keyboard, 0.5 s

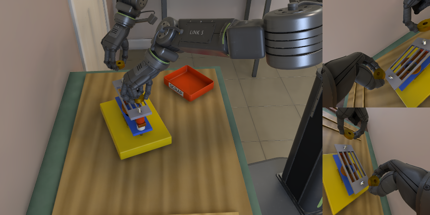R -143 558 833, 0 100 0, -64 0 -77, 25, tips 12 20 104, 20 58 105, 6 57 105, -8 35 48, -18 35 43. L -78 557 672, 0 100 0, 97 0 24, 25, tips 13 -19 104, 20 -57 106, 5 -55 105, -8 -34 48, -18 -34 44. Base. Camera 757, -2 66 75, 100 3 0

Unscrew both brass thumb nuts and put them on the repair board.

R> a25 f88 w41 e20 x16 thumb 1 3 -1 index 0 -1 0 middle -1 -1 -1 ring -1 1 -1 little 0 1 0 L> d14 f87 s60 e5 x15 thumb 0 -1 -1 index 0 2 -1 ring -1 -1 -1
